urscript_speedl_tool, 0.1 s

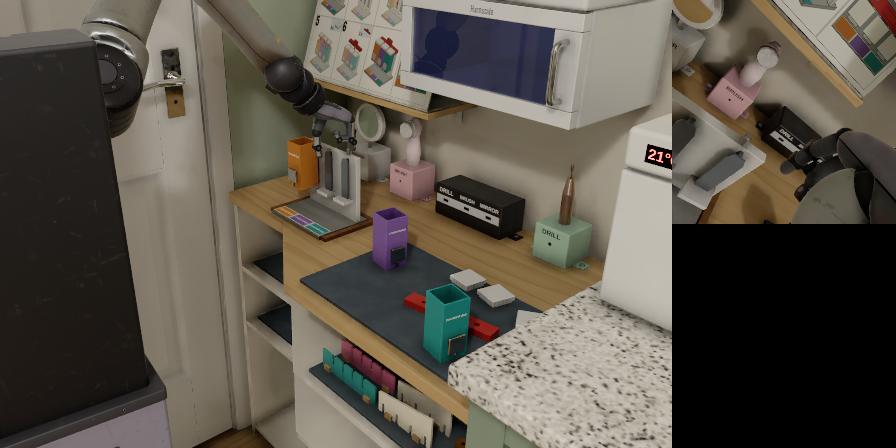R -5 443 1262, 3 100 9, 91 -7 40, 39, tips 12 4 104, 13 75 105, 5 36 62, -8 34 55. Base. Camera 1365, 0 43 90, 100 1 0

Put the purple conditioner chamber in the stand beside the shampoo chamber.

speedl(in_tool([-0.067, -0.004, 0.018, -0.05, -0.25, -0.67]), a=5)
rq_move(132)
set_thumb([0.000, 0.000, 0.000])
set_index([0.000, 0.000, 0.000])
set_middle([0.000, 0.000, 0.000])
set_ring([0.000, 0.000, 0.000])
set_base([0.000, 0.000, 0.00])
